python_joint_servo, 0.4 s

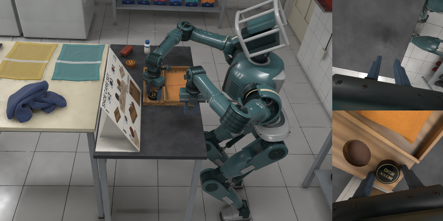R joints 99 19 -97 83 100 -87 17, 497 -49 38, -1 1 -100, -72 70 2, 66. L joints 131 48 -110 126 -61 85 -17, 333 168 126, 0 0 -100, -100 -3 0, 30. Torso joints 255. Base. Camera 518 1301 1162, -5 -74 -67, -100 2 6
right.servo_j([1.733, 0.329, -1.690, 1.444, 1.749, -1.520, 0.304])
right.gripper.move(0.066)
left.servo_j([2.294, 0.834, -1.921, 2.192, -1.070, 1.477, -0.291])
left.gripper.move(0.030)
torso.move(0.255)
base.move(0.000, 0.000, 0.000)

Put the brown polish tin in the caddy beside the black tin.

right.servo_j([1.824, 0.389, -1.662, 1.403, 1.816, -1.601, 0.211])
right.gripper.move(0.070)
left.servo_j([2.295, 0.834, -1.920, 2.191, -1.069, 1.478, -0.292])
